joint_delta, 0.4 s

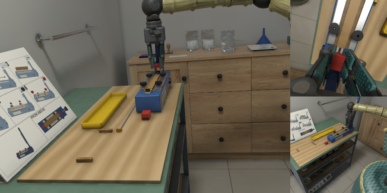R joints 121 43 64 86 112 88 -67, 827 -288 128, 0 0 -100, 97 25 0, 25. Torso joints 423. Base. Camera 331 887 353, 42 -87 -28, -91 -41 -10

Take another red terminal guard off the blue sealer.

R484424513401521517480491 B500500500
